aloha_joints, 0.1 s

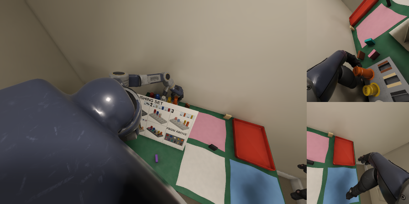R joints 60 57 -62 119 44 -98 34, 461 -239 310, 0 0 -100, 100 0 0, 96, tips 15 -12 123, 21 106 124, 4 106 125, -13 107 122, -28 104 102. L joints 64 69 -100 61 110 -45 -73, 554 364 96, 12 8 -99, -61 79 -1, 23, tips 15 -26 124, 24 -64 125, 6 -63 126, -10 -43 56, -22 -42 51. Torso joints 663. Base. Head 52 52. Camera 80 60 737, 38 48 -79, 79 -62 0
[1.120, 1.197, -1.754, 1.062, 1.920, -0.794, -1.268, 0.24, 0.015, -0.026, 0.124, 0.024, -0.064, 0.125, 0.006, -0.063, 0.126, -0.010, -0.043, 0.056, -0.022, -0.042, 0.051, 1.041, 0.988, -1.090, 2.081, 0.762, -1.709, 0.591, 1.00, 0.015, -0.012, 0.123, 0.021, 0.106, 0.124, 0.004, 0.106, 0.125, -0.013, 0.107, 0.122, -0.028, 0.104, 0.102, 0.663, 0.000, 0.000, 0.000, 0.906, 0.909]

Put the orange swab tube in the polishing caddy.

[1.119, 1.188, -1.752, 1.054, 1.917, -0.791, -1.276, 0.08, 0.016, -0.042, 0.120, 0.022, -0.057, 0.123, 0.006, -0.055, 0.123, -0.010, -0.043, 0.055, -0.021, -0.041, 0.051, 1.041, 0.988, -1.090, 2.081, 0.762, -1.709, 0.591, 1.00, 0.015, -0.012, 0.123, 0.021, 0.106, 0.124, 0.004, 0.106, 0.125, -0.013, 0.107, 0.122, -0.028, 0.104, 0.102, 0.663, 0.000, 0.000, 0.000, 0.906, 0.909]
